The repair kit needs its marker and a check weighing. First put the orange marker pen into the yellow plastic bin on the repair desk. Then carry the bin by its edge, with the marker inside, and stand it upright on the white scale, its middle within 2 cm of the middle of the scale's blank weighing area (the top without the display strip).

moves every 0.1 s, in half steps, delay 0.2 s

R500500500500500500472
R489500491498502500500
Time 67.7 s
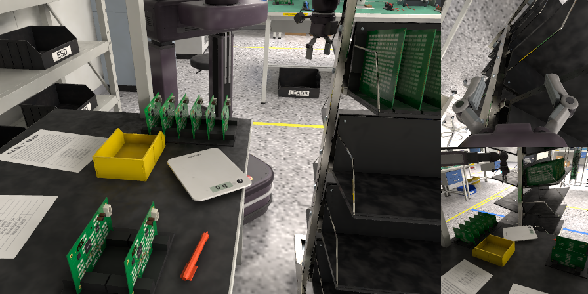C529 R571570509500600500578500562070e558521530

R470500477498506500500
R448500461496512500500
R429500445494516499500
R422500434492518497500
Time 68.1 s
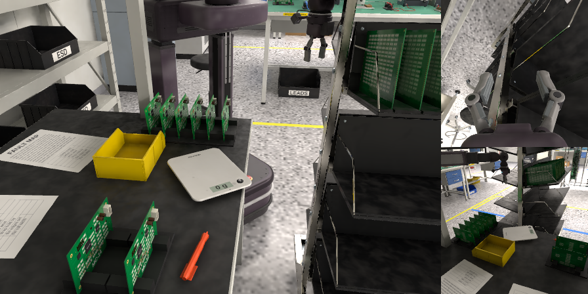C529 R563570503500600498582501557041e553521527

R423500428492518497500
R425498428492518499500
R427498426490518501500
R431498425492518499500
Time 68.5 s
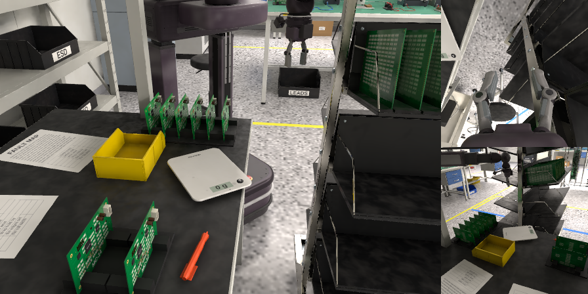C529 R546569488501600492589503546042e539521517

R433500421492518499500
R434500417492520499500
R438498417492520499500
R440496416492518499500
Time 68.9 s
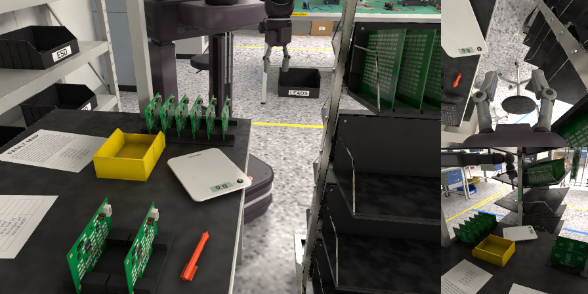C529 R531569471501599486595504532042e526521504

R442496414492518499500
R444498412492518499500
R446498412492518499500
R451496411490518499500
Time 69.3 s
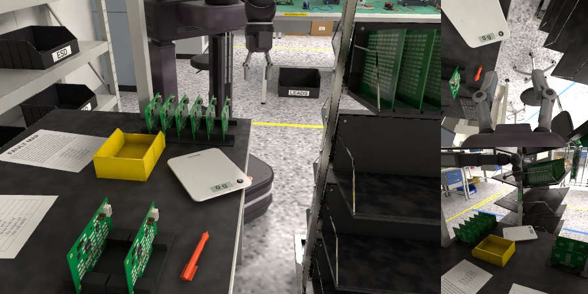C529 R520569455499598482598504521042e516521488

R453496409492518499500
R455496407492518499500
R455496405492518499500
R459496406492518499500
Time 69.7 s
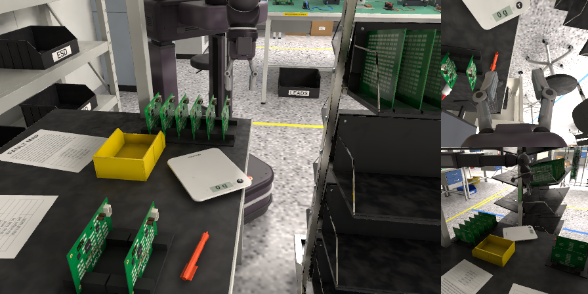C529 R509568435497597476600504507042e508521472

R459496404492518499500
R463496404492518499500
R465496404492518499500
R467494404492518499500
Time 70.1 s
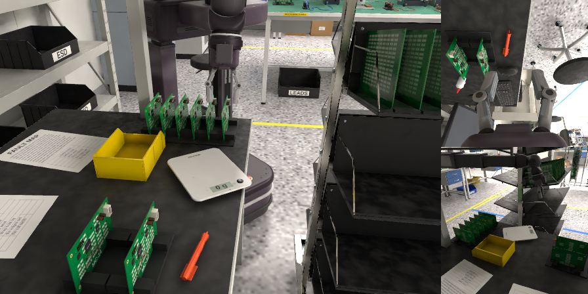C529 R500568414495596471600504493042e501521453

R467494402490518499500
R470496401490518499500
R472496401492518499500
R478496415494516497500
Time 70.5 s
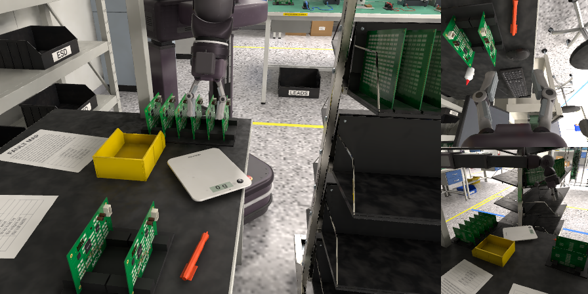C529 R492567390491593466597502477042e496521434

R484496438494512497500
R489498465496506500500
R497498488
R500498498
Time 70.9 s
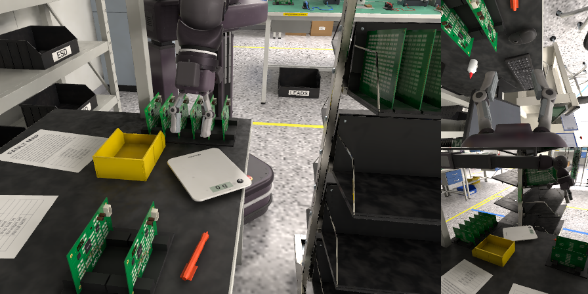C529 R489566379489593464596500470042e493521421

hold
hold
R500502500
R500510500e502510500
R500520500e502520500
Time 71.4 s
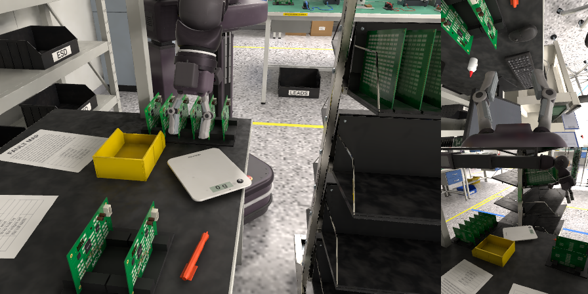C529 R489566379489592463596500471042e493521421

R500530500e502530500
R500538500e502538500
R500548500e500542498
R500556500e500544496
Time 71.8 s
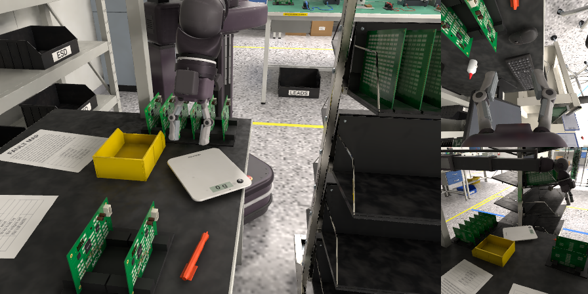C529 R489572379489592463596500471042e493527421

R500556500e500544496
R500556500e500544498
R500554500e500544500
R500556500e500544498
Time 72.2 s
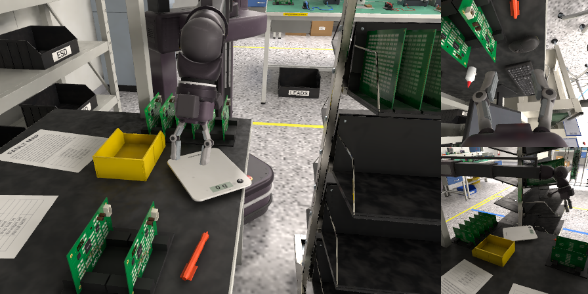C529 R489581379489593465596500471042e493537421

R500554500e502544500
R500554500e502544500
R500554500e502544500
R500554500e502544500
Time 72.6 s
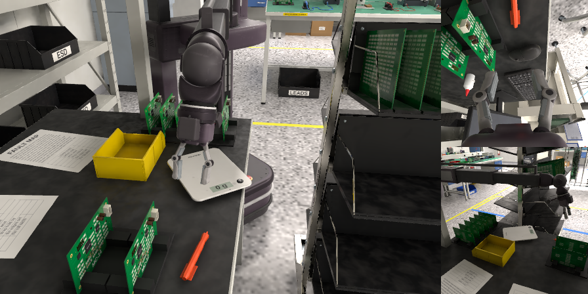C529 R489593379489593465596500471042e493547421

R500556500e500544498
R500556500e500544498
R500554500e502544500
R500554500e502544500
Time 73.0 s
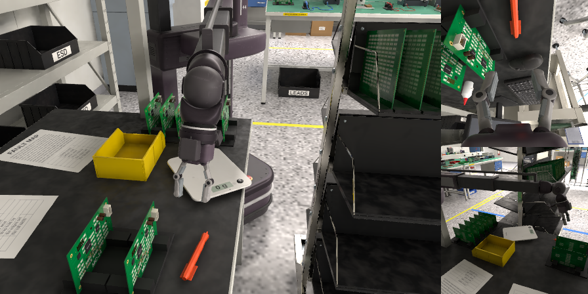C529 R489602379489593465596500471042e493557421

R500556500e502544498
R500554500e502544500
R500554500e502544500
R500554500e502544500
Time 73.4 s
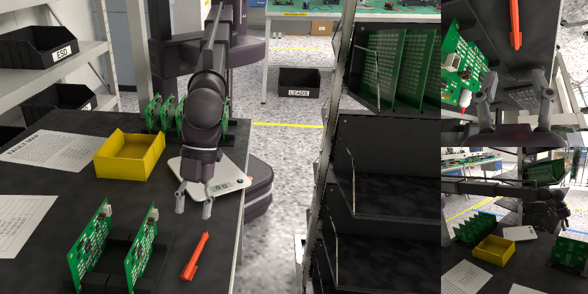C529 R489613379489593465596500471042e493567421

R500554500e502544500
R500548500e502544502
R500540500e502542504
R500528500e502530504
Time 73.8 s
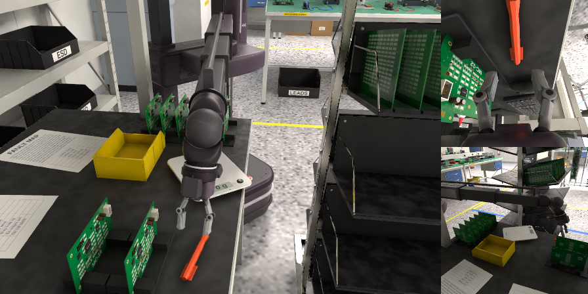C529 R489622379489593464596500471042e493577421

R500514500e502514500
hold
hold
hold
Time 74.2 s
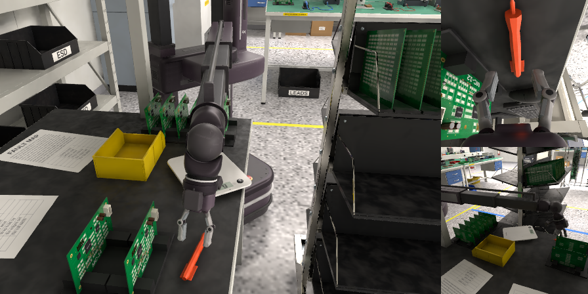C529 R489626379489592463596500471042e493581421

R500508500e502508500
R500524500e502524500
R500538500e502538500
R500540500e502540500
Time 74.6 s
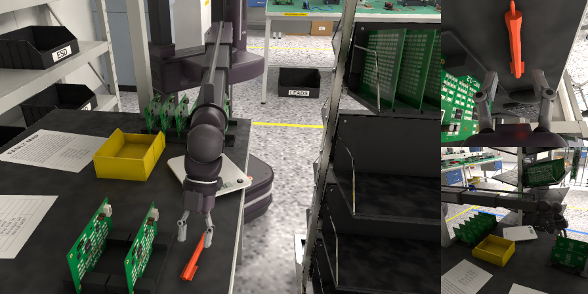C529 R489630379489592463596500471042e493583421

R500530500e502532500
R500514500e502516500
hold
hold
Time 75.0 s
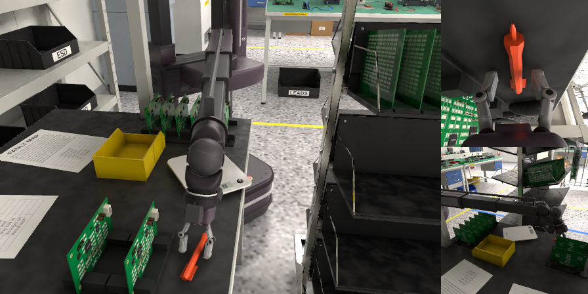C529 R489635379489592463596500471042e493590421

R502500500500502500460
R504500498500502500460
R504500498500500500460
R502500500500498500462
hold
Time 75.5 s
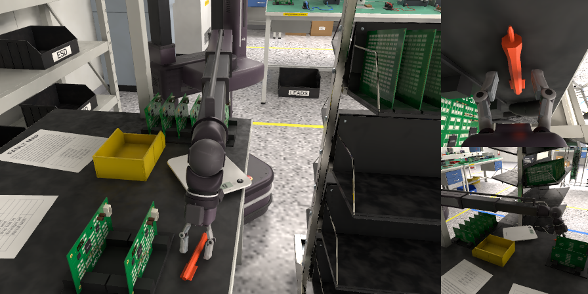C529 R489635378488592464595500470033e494590421

hold
hold
hold
R500496500
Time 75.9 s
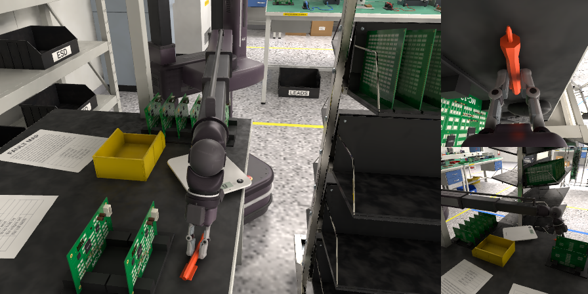C529 R489635379489592464596500471013e494590421

R500484500e500484500
R500468500e500468500
R500452500e502460502
R500442500e502456504
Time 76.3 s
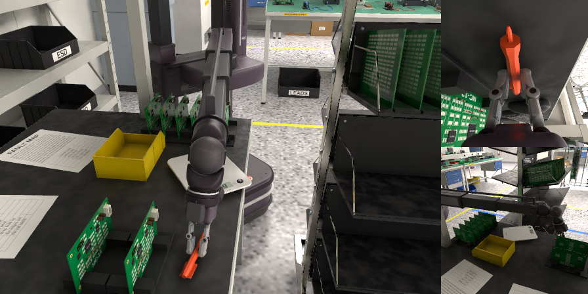C529 R489630379489592463596500470013e494586421

R500442500e502456504
R500444500e502456502
R500444500e502456500
R500448500e500456498
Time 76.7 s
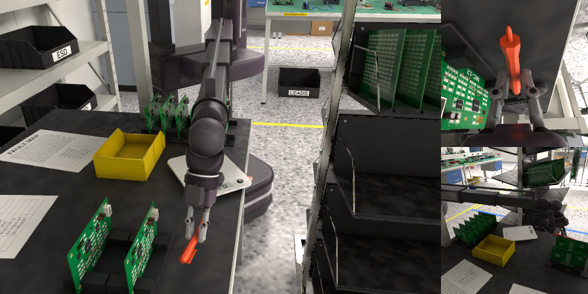C529 R489621378488592462596500470013e494576422

R500460500e499458494
hold
hold
hold
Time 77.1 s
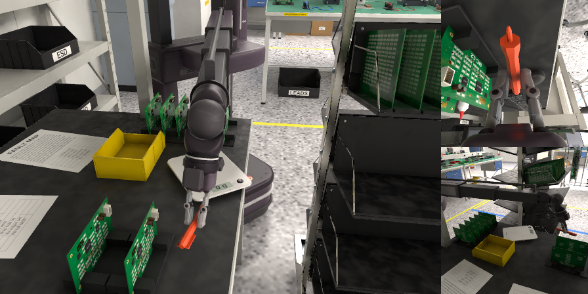C529 R489613379489592464596500470013e494568421

R486500521
R472500543500498500500
R457500568500496500500
R450500583502496500500
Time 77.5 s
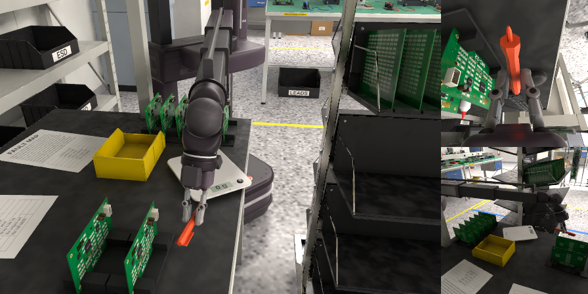C529 R485614385489592463596500471013e491569426

R445500591502496500500
R445500589502496500500
R443502589502494500500
R443502589502494500500
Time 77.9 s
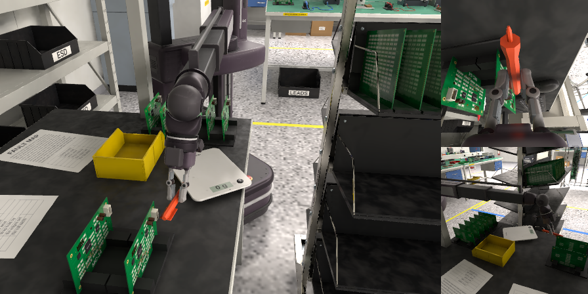C529 R475614402490593464597500474013e481568444

R445502589502496498500
R443502591502496500500
R443502589502496500500
R445502589502496500500
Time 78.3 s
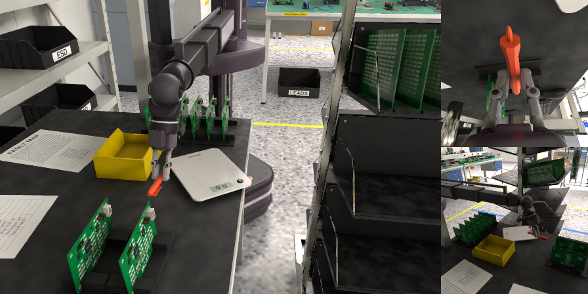C529 R461614424492593465598500478013e469568464

R443502589502496500500
R443502589502494500500
R443502589504494500500
R445502589504496500500
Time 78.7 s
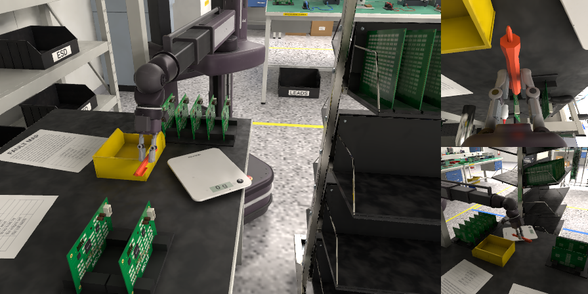C529 R451614441494594466598500482013e459568482

R445502589502496500500
R447500585502496500500
R457500568502496500500
R469500547
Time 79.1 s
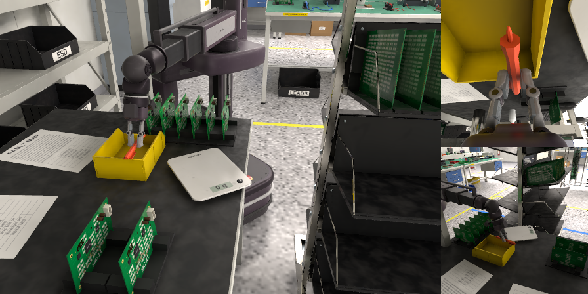C529 R439614461495594467599500485013e449568501

R486500523
R495500508
hold
hold
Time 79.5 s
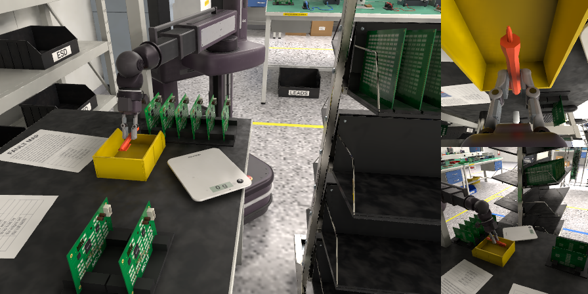C529 R435615467495595468599500486013e445568507

R500504498
R500516498e500518500
R500534500e500532500
R500548500e500542500
R500556500e498546496
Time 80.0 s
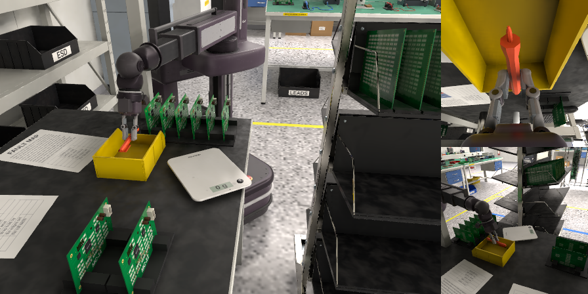C529 R435618467495595468599500486013e445572506

R502558500e498544496
R502556500e500544498
R500550500e500544502
R500538500e499540506
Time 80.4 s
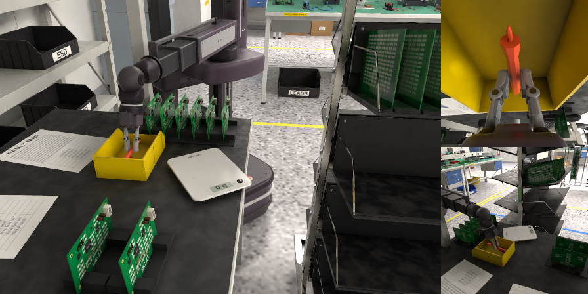C529 R435629467496595469599500486013e445582506

R500518500
hold
hold
hold
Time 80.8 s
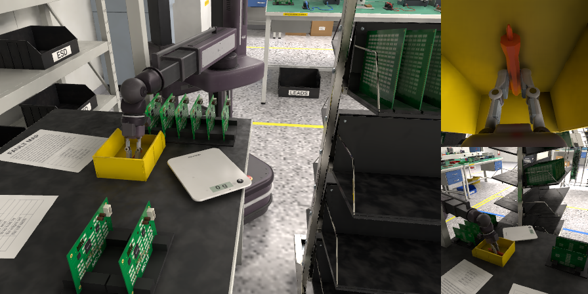C529 R435634467495594468599500486013e445587507

hold
R500500500500500500525
hold
hold
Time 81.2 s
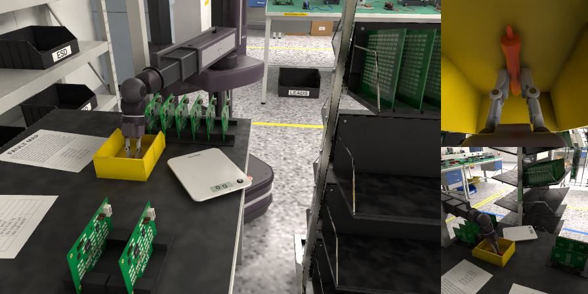C529 R435633467495595468599500486015e445587507

hold
hold
hold
hold
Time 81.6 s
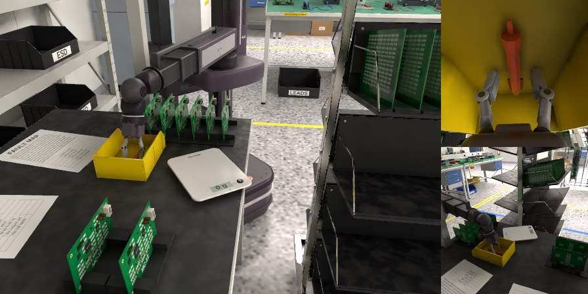C529 R435633467495595468599500486038e445587507

hold
R500498500
R500488500e500488500
R500470500e500472500
R500454500e500458502
R500444500e500454504
R500442500e499456506
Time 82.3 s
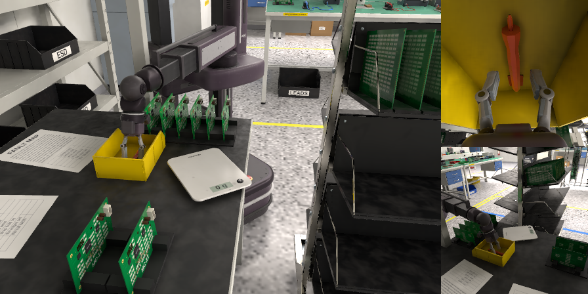C529 R435628467495594468599500486038e445582507

R500444500e500456504
R500448498e500456500
R500456498e499456494
R500474500e498472496
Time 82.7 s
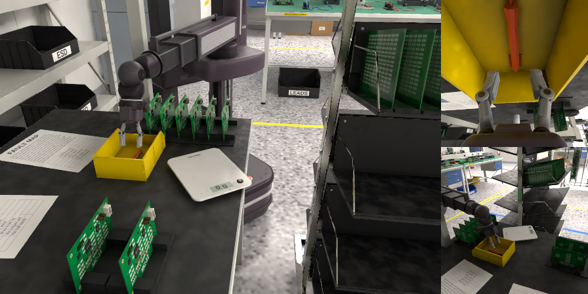C529 R435619467495594467599500486038e445572507

hold
hold
hold
hold
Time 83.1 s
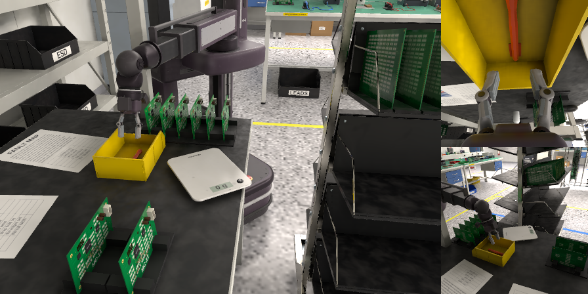C529 R435614467495595468599500486038e445568507

R518500498500498500500
R537500496
R555500493500498500500
R563500492
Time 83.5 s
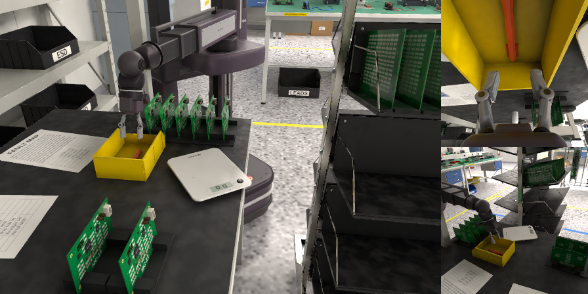C529 R439614467496595468599500487038e449568506

R557500494500498500500
R541500496
R518500498
hold
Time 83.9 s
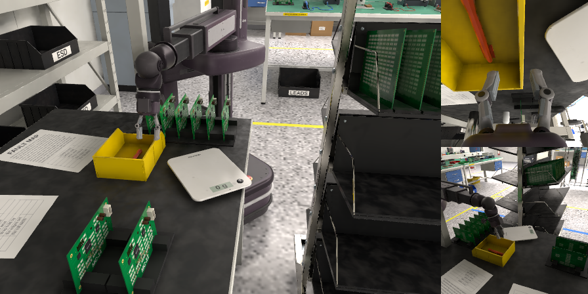C529 R450614465496595468599500488038e458568505

hold
hold
R500510500e498510502
R500526500e500528502
R500542500e500538500
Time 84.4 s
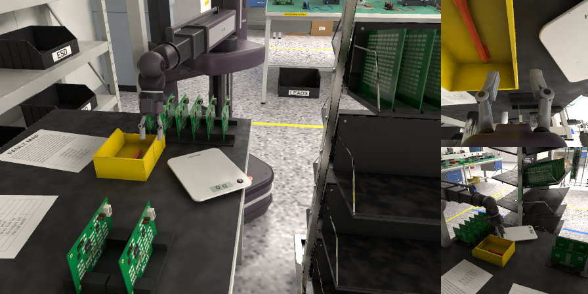C529 R451615465496595468599500488038e459569505

R500546500e500544500
R500540500e500540502
R500524500e500524502
hold
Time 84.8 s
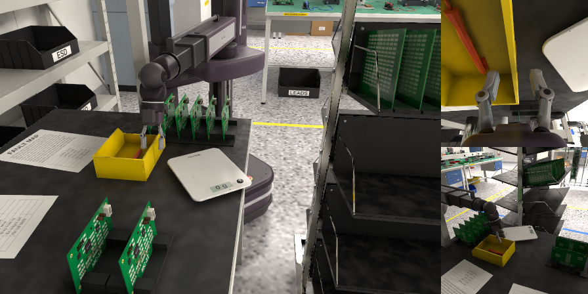C529 R451624465496595468599500488038e459578505

hold
hold
hold
R500500500500500500462
hold
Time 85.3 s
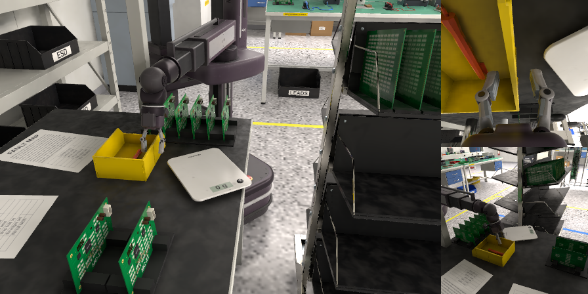C529 R451625465496595468599500488038e459579505

hold
hold
hold
hold
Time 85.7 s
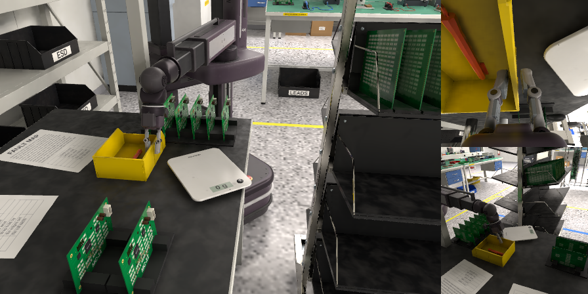C529 R451625465496595468599500488003e459579505

hold
hold
R500494500
R500482500e500482500
R502466500e500468500
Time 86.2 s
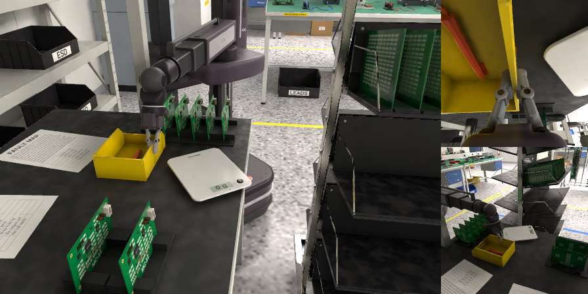C529 R451625465496595468599500488002e459578505

R502456500e500458500
R500456500e500458500
R500470500e500470500
hold
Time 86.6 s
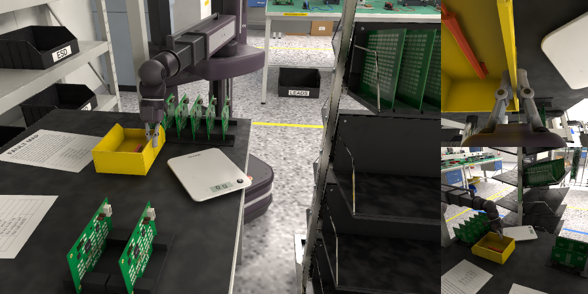C529 R451616465496595468599500488002e459570505

R500498500
hold
hold
R523500494
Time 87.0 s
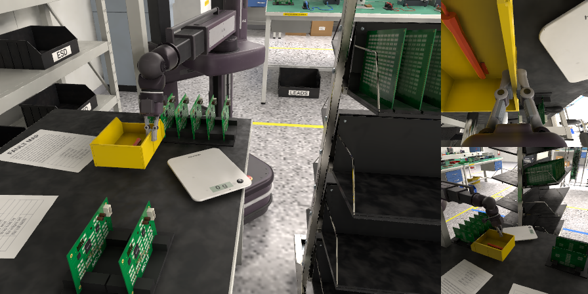C529 R451615465496595468599500488002e459569505

R550500487
R576500479
R593500475
R601500474500498500500
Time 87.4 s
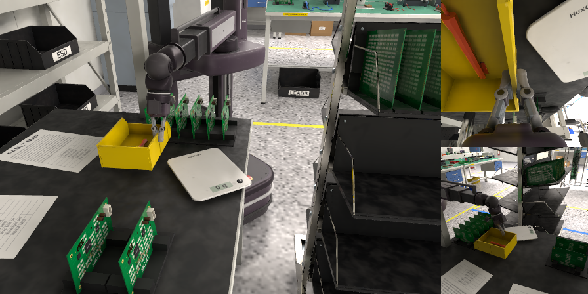C529 R463615462496595468599500488002e467569503

R599500474
R599500474
R601500474
R603500474
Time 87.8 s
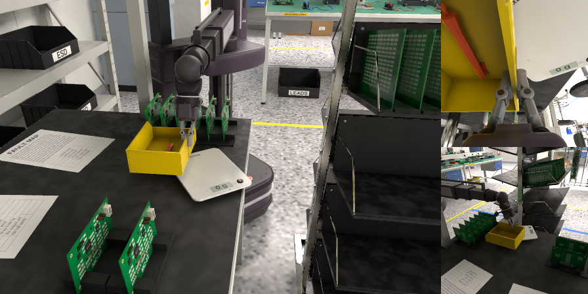C529 R485615456496595468599500489002e485569497

R597500473
R576500479
R552500487
R525500494
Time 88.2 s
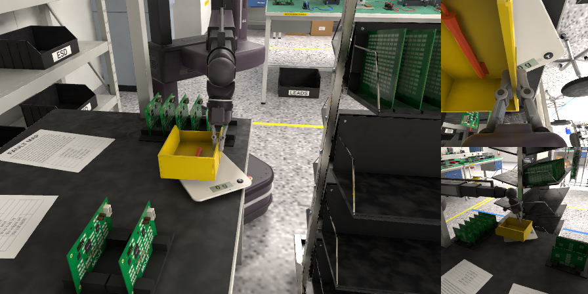C529 R503615450496595468599500489002e502569491

R508500497
hold
hold
hold
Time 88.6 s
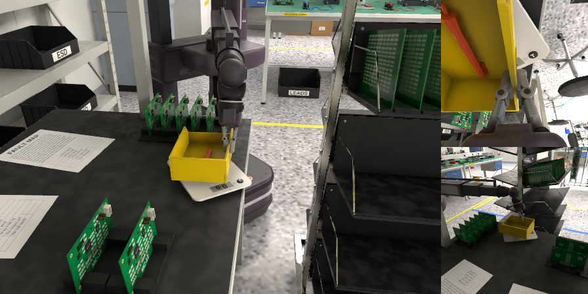C529 R506615450497595468599500489002e505569490

R498510502e500512504
R500522502e500524502
R500530500e500532502
R500524500e500526500
Re500512500
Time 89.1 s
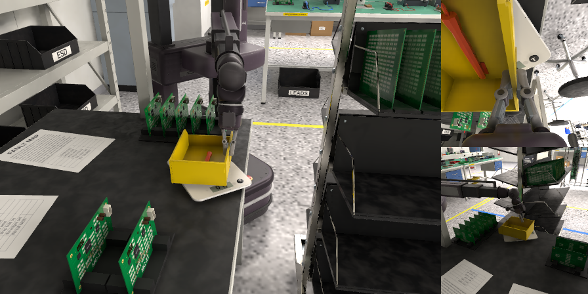C529 R506620450497595468599500489002e505573490

hold
hold
hold
R500500500500500500540
